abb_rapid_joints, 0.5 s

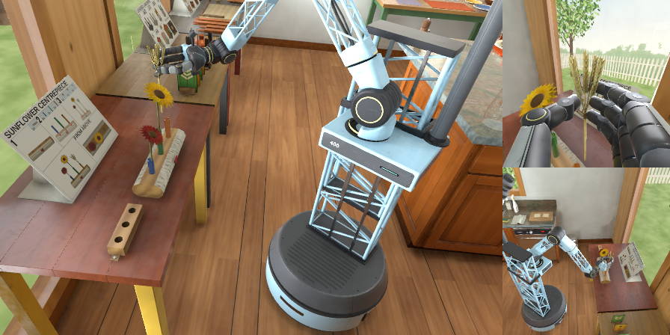R joints 85 35 6 111 -74 -71 123, 440 -667 351, 97 -22 -6, -22 -97 -3, 12, tips 0 -21 175, 30 16 178, 0 15 178, -30 12 178. Torso joints 504. Base. Camera 1142 337 881, -61 -48 -63, -66 75 7
MoveAbsJ [84.7,35.4,6.4,110.9,-73.9,-71.4,122.7], vmax, fine, tool0;
g_MoveTo 12.1;
Set_thumb [0.0,-20.5,175.4];
Set_index [30.3,16.2,178.1];
Set_middle [0.0,14.9,177.9];
Set_ring [-30.3,11.7,178.0];
Set_torso [503.6];
Set_base [0.0,0.0,0.0];

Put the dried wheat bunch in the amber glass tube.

MoveAbsJ [84.3,36.7,6.3,114.3,-72.4,-72.4,117.9], vmax, fine, tool0;
g_MoveTo 0.0;
Set_thumb [0.0,-16.7,173.9];
Set_index [30.3,13.7,177.4];
Set_middle [0.0,13.3,177.7];
Set_ring [-30.3,10.3,177.2];
Set_base [0.1,0.0,0.0];
